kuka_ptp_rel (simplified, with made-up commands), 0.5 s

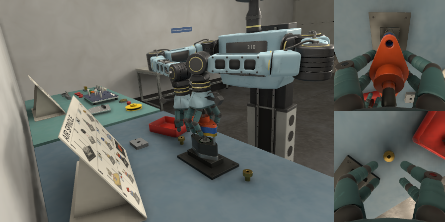R joints 87 34 -93 108 86 -86 -143, 424 -79 941, 0 0 -100, -79 -61 0, 39, tips 19 -28 131, 19 28 131, -19 28 131, -19 -28 131. L joints 88 28 -86 94 -92 94 58, 479 78 986, 0 0 -100, 99 -13 0, 42, tips 18 29 131, 19 -29 131, -19 -29 131, -19 29 131. Torso joints 710. Base. Camera 1025 597 1297, -58 -76 -30, -77 63 -11

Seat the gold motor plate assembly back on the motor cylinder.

L: PTP_REL {A1 -1.09, A2 0.02, A3 -0.74, A4 0.01, A5 -1.05, A6 -1.18, A7 -0.03}
L: GRIP(26.6)
